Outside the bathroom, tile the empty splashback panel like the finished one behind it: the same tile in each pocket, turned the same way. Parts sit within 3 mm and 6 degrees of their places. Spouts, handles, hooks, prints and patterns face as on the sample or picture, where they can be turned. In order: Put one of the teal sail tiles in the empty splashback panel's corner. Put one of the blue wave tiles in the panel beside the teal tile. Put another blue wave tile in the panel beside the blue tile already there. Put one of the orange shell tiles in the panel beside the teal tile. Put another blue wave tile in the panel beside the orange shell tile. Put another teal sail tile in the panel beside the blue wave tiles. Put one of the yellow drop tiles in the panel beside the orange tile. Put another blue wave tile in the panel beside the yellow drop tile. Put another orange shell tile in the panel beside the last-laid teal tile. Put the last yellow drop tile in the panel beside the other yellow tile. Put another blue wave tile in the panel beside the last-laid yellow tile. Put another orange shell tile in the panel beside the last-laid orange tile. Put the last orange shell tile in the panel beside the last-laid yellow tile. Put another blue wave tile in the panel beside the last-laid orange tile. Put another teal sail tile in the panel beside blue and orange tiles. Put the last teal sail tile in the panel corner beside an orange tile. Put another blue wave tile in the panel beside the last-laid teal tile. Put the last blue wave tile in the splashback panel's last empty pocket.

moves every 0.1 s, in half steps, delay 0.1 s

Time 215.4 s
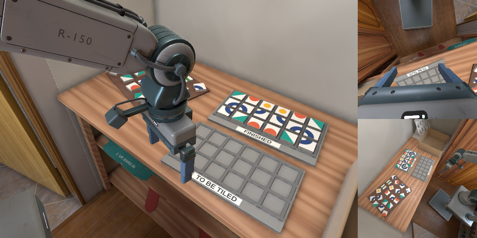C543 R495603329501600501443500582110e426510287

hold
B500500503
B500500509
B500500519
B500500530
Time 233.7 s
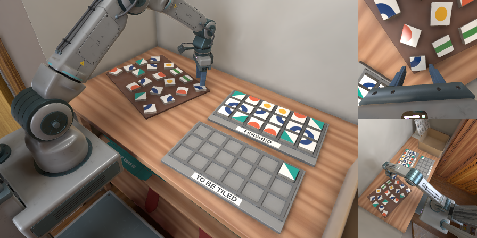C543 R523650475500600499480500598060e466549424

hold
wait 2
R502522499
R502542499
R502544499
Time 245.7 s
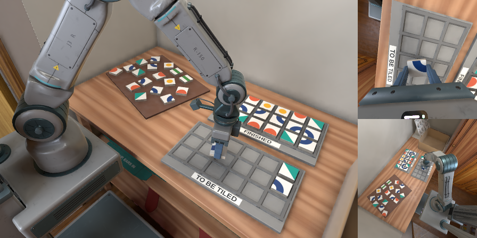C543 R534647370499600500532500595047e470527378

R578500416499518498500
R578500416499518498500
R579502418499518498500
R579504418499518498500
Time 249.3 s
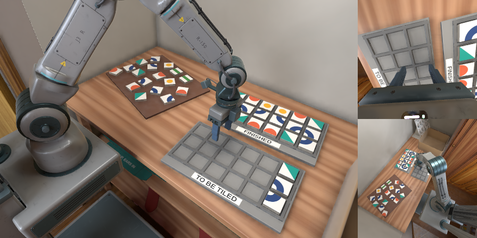C543 R534647394500600500568500573060e470531391

R446498600500506500500
R445500598500506500500
R445500598500506500500
R445500598500506500500
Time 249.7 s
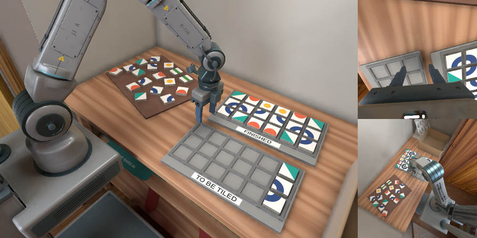C543 R523647415500600500572500570060e461529400

R446498600500506500500
R446498600501506502500
R446500600501506502500
R445500598500506500500
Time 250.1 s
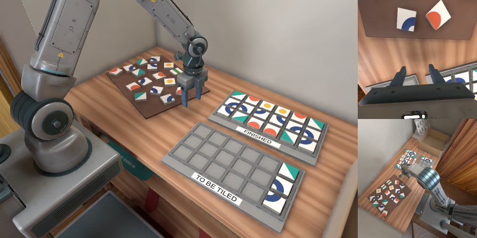C543 R511647436500600500575500567060e453528409

R446498600
R444498601502504499500
R446500600500506500500
R445500598500508500500
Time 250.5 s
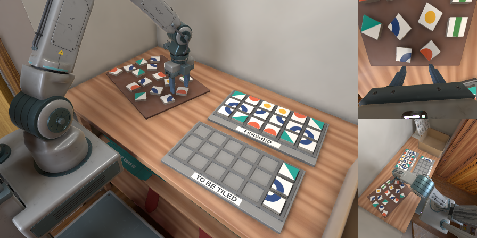C543 R499647457500600500577500564060e445531418

R446500600500506500500
R444500601502506499500
R445502598502506499500
R447504597500506500500
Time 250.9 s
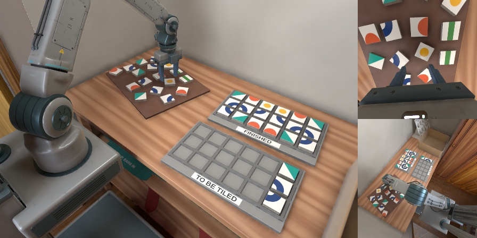C543 R486647480500600500580500559060e436537430

R452506589500506500500
R460510575
R471516551502504499500
R482518531
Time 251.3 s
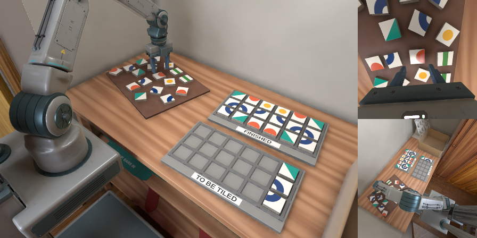C543 R477648495500600500582500557060e433542436

R493512514501504502500
R497504503501502502500
R500500500
hold
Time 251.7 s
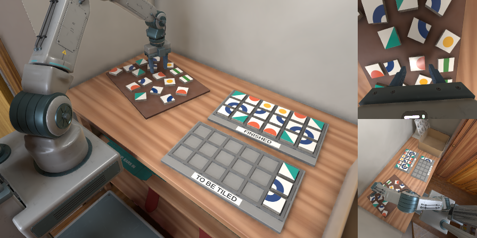C543 R476651498500600500583500555060e432545439

R500504500
R500522500
R500538500
R501538502500498500500
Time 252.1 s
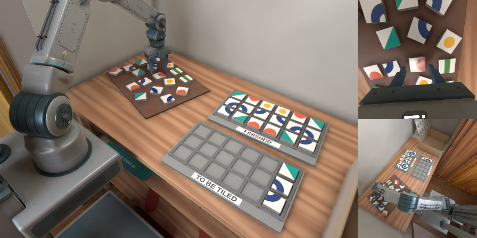C543 R476654498500600500583500555060e432546439

R500528500
R500514500
R500506500
R500502500
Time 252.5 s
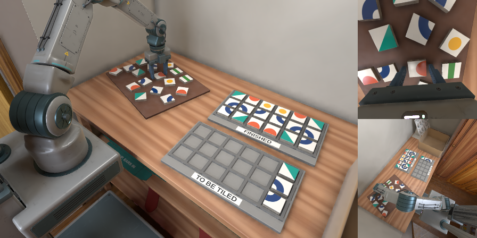C543 R476659498500600500583500556060e433549441

R500502500500500500460
R500500500500500500460
R500500500500500500460
R500498500500500500490
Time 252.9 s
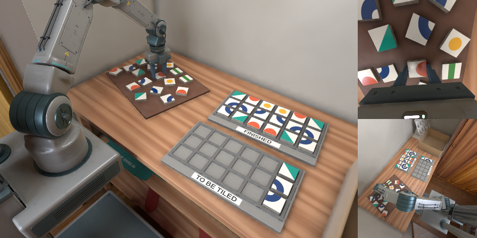C543 R476659498500600500583500556047e433549441

R500496500500500500490
R500484500500500500490
R503470497
R514454481500498500500
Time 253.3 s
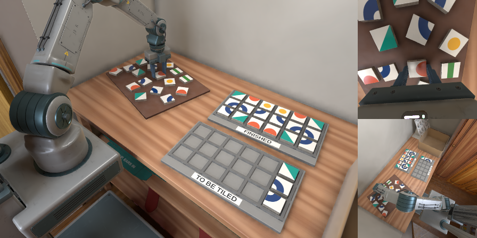C543 R476657498500600500583500556047e433549441

R528448463500496500500
R548460437500496500500
R560476419500494500500
R567488410500494500500
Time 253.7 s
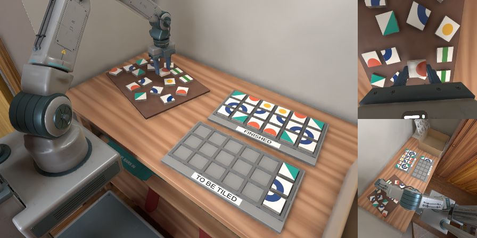C543 R483648489500600500581500558047e434542435

R568494407500494500500
R568498407498494501500
R568500407498492501500
R567500410500492500500
